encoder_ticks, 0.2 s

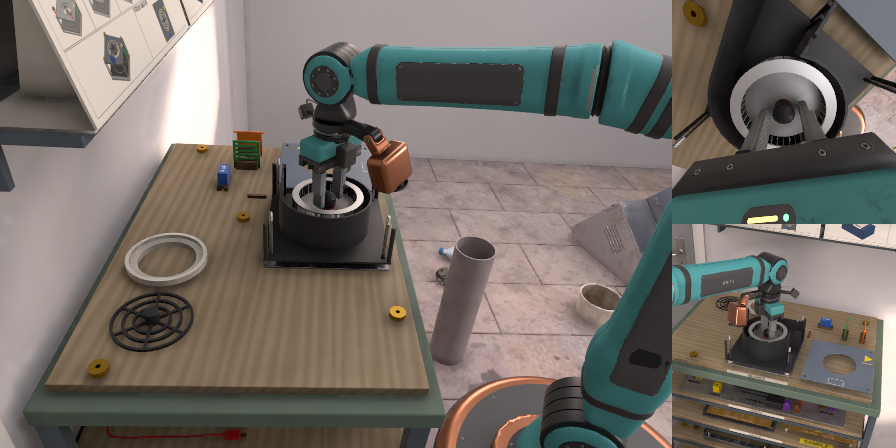R joints 20 -5 104 0 81 -162, 574 -186 98, 0 0 -100, -61 -79 1, 39. Camera 528 585 560, 3 -83 -56, -99 -8 7
2273,1994,3230,2044,2968,204,39

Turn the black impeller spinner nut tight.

2273,1994,3230,2045,2968,204,23
